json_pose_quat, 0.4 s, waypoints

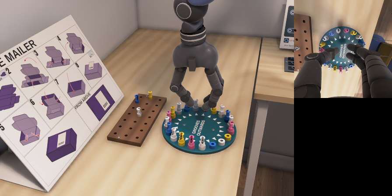R 623 -163 78, -8 -8 -99, -99 -8 9, 21, tips 0 -23 177, 15 21 178, -15 21 178. Base. Camera 477 541 538, 33 -78 -53, -93 -36 -5
{"arm": {"position": [0.623, -0.163, 0.078], "rotation": [0.058, 0.735, -0.675, -0.003], "gripper": 0.021, "thumb": [0.000, -0.023, 0.177], "index": [0.015, 0.021, 0.178], "middle": [-0.015, 0.021, 0.178]}, "base": [0.000, 0.000, 0.000]}

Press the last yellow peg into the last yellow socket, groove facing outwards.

{"arm": {"position": [0.699, -0.194, 0.079], "rotation": [0.043, 0.911, -0.409, 0.011]}}
